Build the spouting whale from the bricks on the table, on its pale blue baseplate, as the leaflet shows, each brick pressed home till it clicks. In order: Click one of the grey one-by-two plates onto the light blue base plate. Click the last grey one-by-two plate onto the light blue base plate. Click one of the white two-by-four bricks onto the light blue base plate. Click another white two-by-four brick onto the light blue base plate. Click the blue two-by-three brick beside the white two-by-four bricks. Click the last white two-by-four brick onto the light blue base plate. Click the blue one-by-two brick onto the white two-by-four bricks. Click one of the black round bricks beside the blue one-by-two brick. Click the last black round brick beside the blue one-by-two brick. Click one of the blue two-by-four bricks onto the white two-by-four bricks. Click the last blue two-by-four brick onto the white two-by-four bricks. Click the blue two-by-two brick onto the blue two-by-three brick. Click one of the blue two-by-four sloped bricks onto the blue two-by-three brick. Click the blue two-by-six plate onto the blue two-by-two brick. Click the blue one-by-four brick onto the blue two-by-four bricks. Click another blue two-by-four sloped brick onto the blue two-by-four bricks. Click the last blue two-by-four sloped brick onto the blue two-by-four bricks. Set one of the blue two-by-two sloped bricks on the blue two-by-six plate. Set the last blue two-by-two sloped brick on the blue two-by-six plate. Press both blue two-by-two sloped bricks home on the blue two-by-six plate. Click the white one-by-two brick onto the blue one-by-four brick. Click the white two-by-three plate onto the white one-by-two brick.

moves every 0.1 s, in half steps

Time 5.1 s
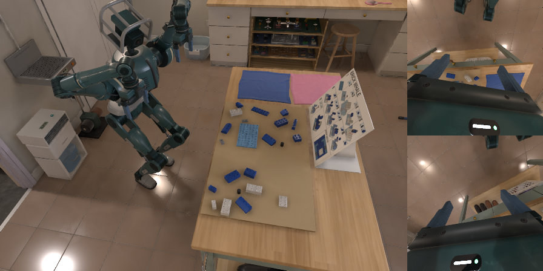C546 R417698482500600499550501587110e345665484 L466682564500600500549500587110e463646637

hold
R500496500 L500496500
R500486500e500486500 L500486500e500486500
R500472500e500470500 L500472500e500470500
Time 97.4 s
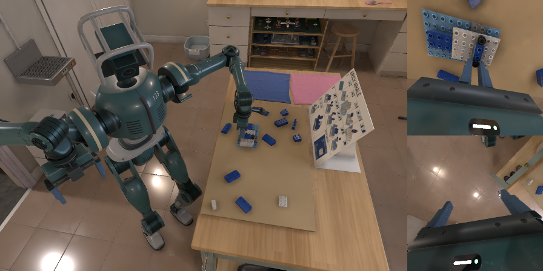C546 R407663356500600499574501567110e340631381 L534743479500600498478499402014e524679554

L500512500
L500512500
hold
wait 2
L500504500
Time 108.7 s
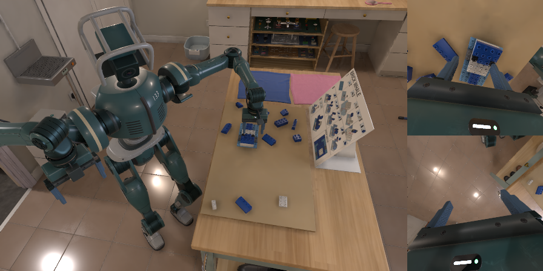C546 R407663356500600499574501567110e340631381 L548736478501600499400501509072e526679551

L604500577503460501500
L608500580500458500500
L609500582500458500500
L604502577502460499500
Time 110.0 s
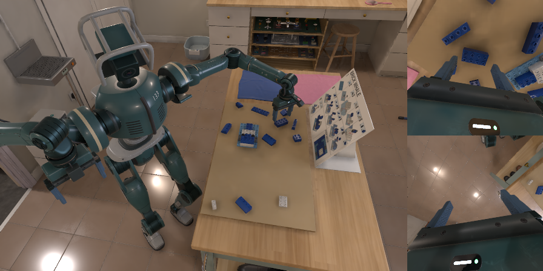C546 R407663356500600499574501567110e340631381 L587742506500600500409500459078e526680551

L502510499
L503522496
L503532496
L502536499
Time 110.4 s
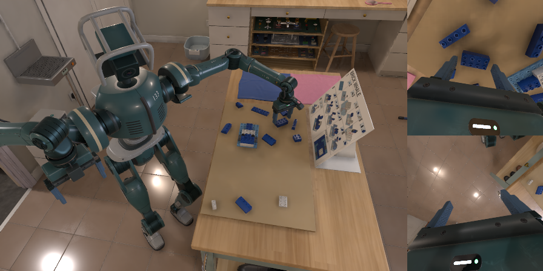C546 R408663356500600499574501567110e340631381 L587747506500600500409500459078e527680550

L500530500
L500516500
L500506500
hold
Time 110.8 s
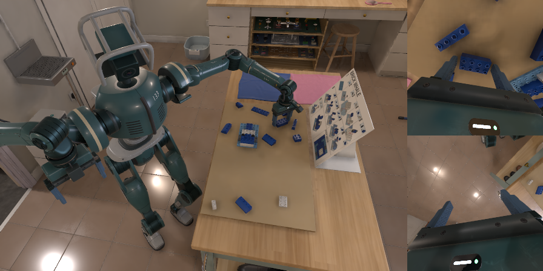C546 R407663356500600499574501567110e340631381 L587751506500600500409500459078e527681549

hold
L500500500500502500460
L500500500500502500460
L500500500500500500460
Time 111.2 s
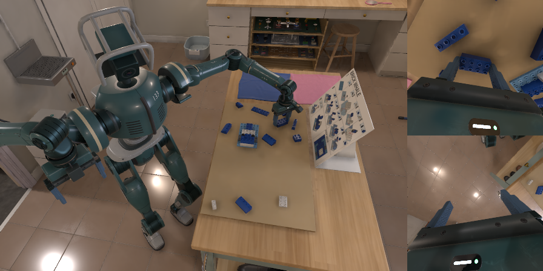C546 R407663356500600499574501567110e340631381 L587751506500600500408500460063e527681549

L500500500500500500460
L500500500500500500490
L500500500500500500490
L500500500500500500490
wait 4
L494486496500502500500
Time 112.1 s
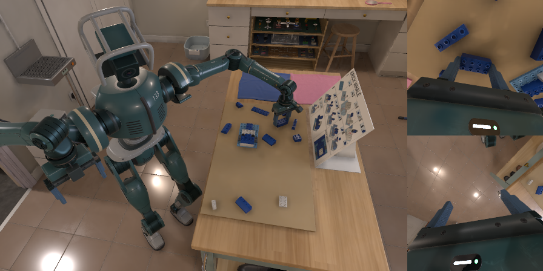C546 R408663356500600499574501567110e340631381 L587750506500600500408500460063e527681549

L484468490500506500500
L457442477500516500500
L429428462499528503500
L403436450499540503500
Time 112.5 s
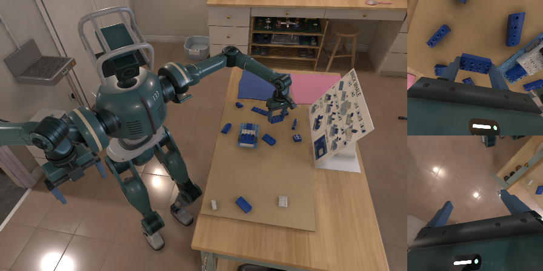C546 R407663356500600499574501567110e340631381 L576738500501600499403500474063e524679554

L385458442501546502500
L378480436501548502500
L381494437499548503500
L400502448499542503500
